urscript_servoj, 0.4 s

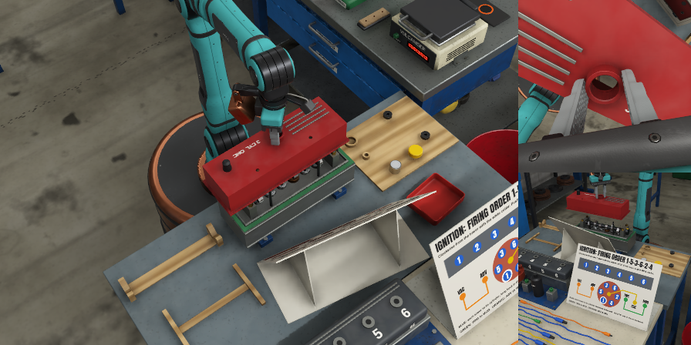R joints 13 -10 88 0 103 125, 510 -103 325, -1 1 -100, 67 -74 -1, 37. Camera 1324 -680 1553, -49 31 -81, 61 79 -7
servoj([0.2278, -0.1830, 1.5274, 0.0042, 1.8031, 2.1757])
rq_move(170)

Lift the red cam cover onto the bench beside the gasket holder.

servoj([0.4051, -0.0617, 1.3432, -0.0024, 1.8583, 2.0012])
rq_move(194)
